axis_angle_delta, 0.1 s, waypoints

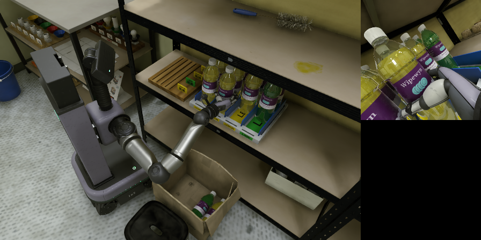R 534 -322 713, 69 73 -2, 73 -69 1, 81, tips 13 -8 104, 18 87 105, 3 87 105, -11 87 103. Base. Camera -167 -947 1521, 39 55 -74, 82 -58 0

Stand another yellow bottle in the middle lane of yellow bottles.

position: -0.8 -0.9 0.0; rotation: 0.95 -0.30 0.00 0.7; thumb: 0.0 0.0 0.1; index: 0.0 0.0 0.1; middle: 0.0 0.0 0.0; ring: -0.1 0.0 0.0
base: 0.0 0.0 -0.1
